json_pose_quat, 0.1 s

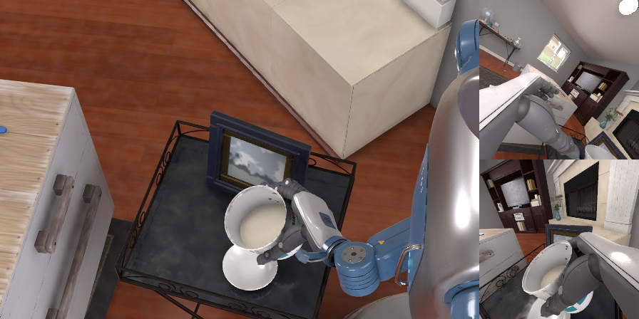R 435 -216 617, 73 -8 -68, 7 -98 19, 136, tips 18 -12 176, 29 153 175, 4 140 178, -18 139 173, -39 137 151. L 492 133 766, 15 -97 -17, -96 -10 -26, 136, tips 21 15 175, 30 -148 177, 6 -149 178, -18 -150 173, -40 -147 146. Camera 315 590 2186, 11 -52 -85, -99 -16 -3
{"right": {"position": [0.435, -0.216, 0.617], "rotation": [0.076, 0.914, 0.069, 0.392], "gripper": 0.136, "thumb": [0.018, -0.012, 0.176], "index": [0.029, 0.153, 0.175], "middle": [0.004, 0.140, 0.178], "ring": [-0.018, 0.139, 0.173], "little": [-0.039, 0.137, 0.151]}, "left": {"position": [0.492, 0.133, 0.766], "rotation": [0.349, 0.510, -0.572, 0.540], "gripper": 0.136, "thumb": [0.021, 0.015, 0.175], "index": [0.030, -0.148, 0.177], "middle": [0.006, -0.149, 0.178], "ring": [-0.018, -0.150, 0.173], "little": [-0.040, -0.147, 0.146]}}

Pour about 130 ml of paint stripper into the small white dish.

{"right": {"position": [0.406, -0.221, 0.619], "rotation": [0.113, 0.933, 0.077, 0.333], "gripper": 0.122, "thumb": [0.022, 0.021, 0.181], "index": [0.029, 0.132, 0.181], "middle": [0.006, 0.129, 0.178], "ring": [-0.018, 0.135, 0.173], "little": [-0.039, 0.139, 0.150]}, "left": {"position": [0.492, 0.134, 0.765], "rotation": [0.349, 0.509, -0.572, 0.540]}}
